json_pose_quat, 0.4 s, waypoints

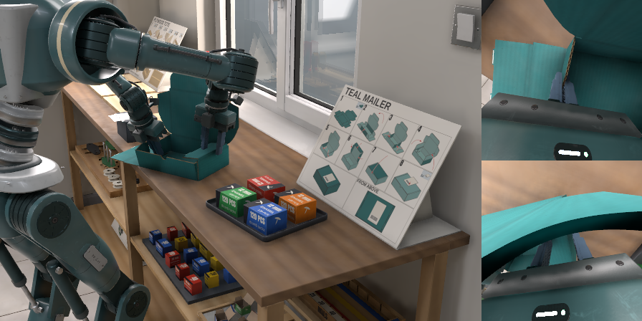R 473 -188 73, -1 15 -99, 6 -99 -15, 40. L 468 21 18, 43 -1 -90, -1 -100 0, 2. Base. Camera -822 -1225 669, 76 55 -36, 58 -81 -1
{"right": {"position": [0.473, -0.188, 0.073], "rotation": [0.077, -0.997, -0.030, 0.000], "gripper": 0.040}, "left": {"position": [0.468, 0.021, 0.018], "rotation": [0.002, 0.975, -0.005, 0.221], "gripper": 0.002}, "base": [0.000, 0.000, 0.000]}

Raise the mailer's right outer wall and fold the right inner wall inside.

{"right": {"position": [0.469, -0.192, 0.068], "rotation": [0.070, -0.998, 0.004, 0.006]}, "left": {"position": [0.467, 0.020, 0.011], "rotation": [0.003, 0.976, -0.003, 0.219], "gripper": 0.000}, "base": [0.000, 0.000, -0.001]}
